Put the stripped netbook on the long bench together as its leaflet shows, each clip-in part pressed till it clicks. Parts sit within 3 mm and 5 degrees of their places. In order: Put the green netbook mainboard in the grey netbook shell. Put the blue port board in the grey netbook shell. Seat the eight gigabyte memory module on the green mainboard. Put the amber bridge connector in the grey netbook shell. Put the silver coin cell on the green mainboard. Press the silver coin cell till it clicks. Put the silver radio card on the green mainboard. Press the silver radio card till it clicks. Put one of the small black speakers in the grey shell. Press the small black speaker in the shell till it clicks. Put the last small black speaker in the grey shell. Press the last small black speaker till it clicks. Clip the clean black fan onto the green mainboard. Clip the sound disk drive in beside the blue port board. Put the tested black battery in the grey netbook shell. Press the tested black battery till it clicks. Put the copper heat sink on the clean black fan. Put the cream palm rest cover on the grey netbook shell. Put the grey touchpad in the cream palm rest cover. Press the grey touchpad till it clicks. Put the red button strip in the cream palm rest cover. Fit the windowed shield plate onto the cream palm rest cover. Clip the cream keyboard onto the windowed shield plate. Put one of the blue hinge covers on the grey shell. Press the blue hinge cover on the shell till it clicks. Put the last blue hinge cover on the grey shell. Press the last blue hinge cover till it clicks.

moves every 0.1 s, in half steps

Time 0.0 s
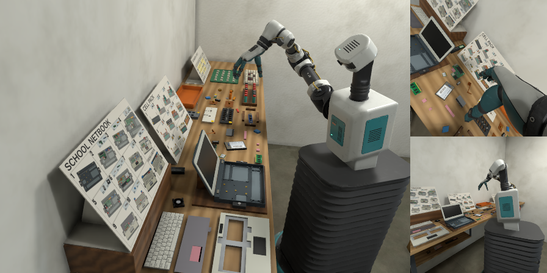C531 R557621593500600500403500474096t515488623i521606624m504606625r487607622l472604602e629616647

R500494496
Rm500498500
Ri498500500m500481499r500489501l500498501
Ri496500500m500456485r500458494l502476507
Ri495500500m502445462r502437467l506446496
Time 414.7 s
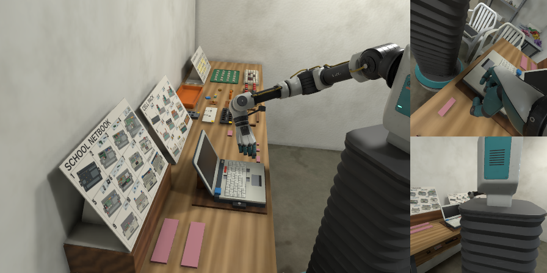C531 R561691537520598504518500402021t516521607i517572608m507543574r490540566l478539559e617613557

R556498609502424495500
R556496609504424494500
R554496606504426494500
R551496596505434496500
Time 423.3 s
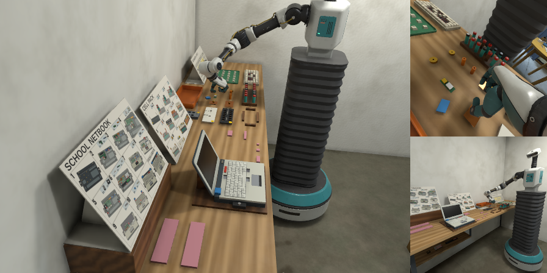C531 R530691713494597524598500522021t516521607i517572608m507543574r490540566l478539559e564613740

B476481515
B477482514
B478482513
B480483513
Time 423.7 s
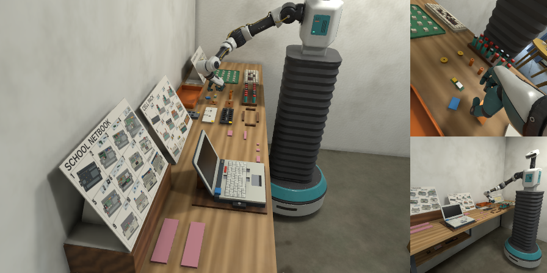C531 R526691717493597524597500525021t516521607i517572608m507543574r490540566l478539559e558613746

B481484513
B482485512
B482486511
B484487510
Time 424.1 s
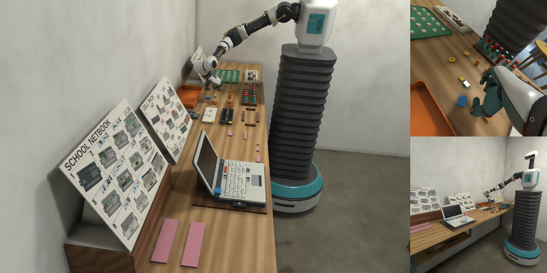C531 R522691721493597523596500529021t516521607i517572608m507543574r490540566l478539559e553613751

B485488509
B486489508
B487490508
B489491507
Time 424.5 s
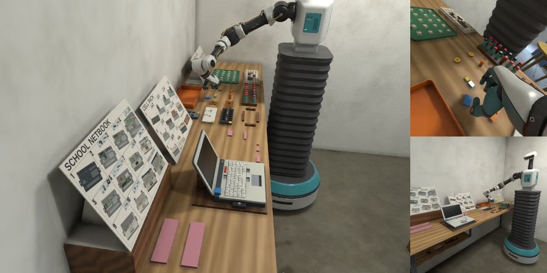C531 R519691724492597523595500531021t516521607i517572608m507543574r490540566l478539559e549613755

B490492506
B491493505
B493494505
B494495504
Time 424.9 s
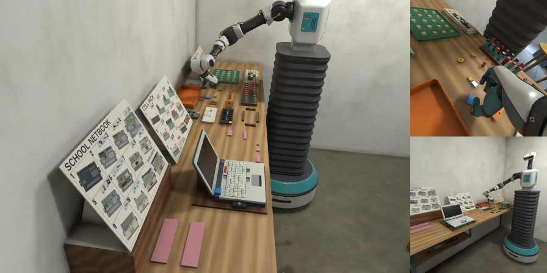C531 R517691726492597523595500533021t516521607i517572608m507543574r490540566l478539559e546613757

B495496503
B496497502
hold
hold
